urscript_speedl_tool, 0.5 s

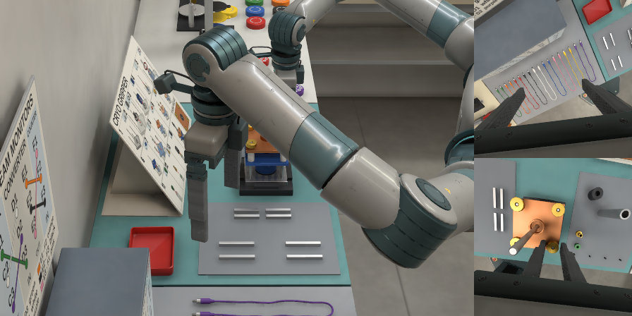R 122 1055 1637, 0 100 0, 0 0 100, 32. L -24 767 955, 0 100 0, 34 0 94, 128. Base. Camera 1979, 1 58 82, 100 -1 0

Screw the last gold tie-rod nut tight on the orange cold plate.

speedl(in_tool([0.000, 0.001, -0.001, 0.00, -0.01, 0.42]), a=5) # right
rq_move(231) # right
speedl(in_tool([0.000, 0.000, 0.000, 0.00, 0.00, 0.00]), a=5) # left
rq_move(0) # left
set_base([0.000, 0.000, 0.000])
